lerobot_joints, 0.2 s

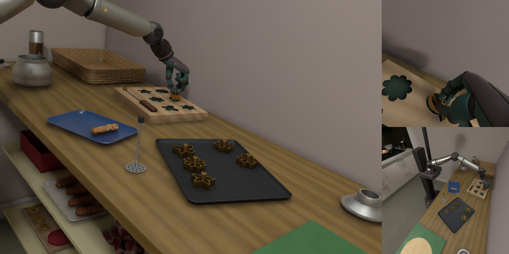R joints -21 71 -38 43 27 35 16, 831 77 68, 4 -1 -100, 97 -24 4, 5, tips 15 36 124, 24 56 125, 6 56 125, -10 42 56, -22 42 51. Torso joints 700. Base. Camera -30 -936 412, 65 68 -34, 75 -64 15
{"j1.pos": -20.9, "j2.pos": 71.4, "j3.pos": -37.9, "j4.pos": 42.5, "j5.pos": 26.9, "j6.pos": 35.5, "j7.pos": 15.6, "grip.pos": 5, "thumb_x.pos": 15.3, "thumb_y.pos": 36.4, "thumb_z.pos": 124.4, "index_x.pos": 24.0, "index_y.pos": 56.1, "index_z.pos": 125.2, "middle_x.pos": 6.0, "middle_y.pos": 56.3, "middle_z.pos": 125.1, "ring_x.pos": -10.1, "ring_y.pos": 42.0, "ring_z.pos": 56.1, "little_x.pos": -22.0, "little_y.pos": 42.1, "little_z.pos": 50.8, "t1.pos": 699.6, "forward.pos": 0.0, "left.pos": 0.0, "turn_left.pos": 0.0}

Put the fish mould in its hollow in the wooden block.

{"j1.pos": -20.5, "j2.pos": 72.3, "j3.pos": -37.7, "j4.pos": 41.4, "j5.pos": 26.9, "j6.pos": 36.1, "j7.pos": 15.8, "grip.pos": 0, "thumb_x.pos": 16.0, "thumb_y.pos": 46.5, "thumb_z.pos": 120.8, "index_x.pos": 22.9, "index_y.pos": 51.0, "index_z.pos": 123.6, "middle_x.pos": 6.3, "middle_y.pos": 51.0, "middle_z.pos": 123.1, "ring_x.pos": -10.6, "ring_y.pos": 41.5, "ring_z.pos": 56.8, "little_x.pos": -21.6, "little_y.pos": 42.1, "little_z.pos": 50.7, "t1.pos": 699.6, "forward.pos": 0.0, "left.pos": 0.1, "turn_left.pos": 0.0}
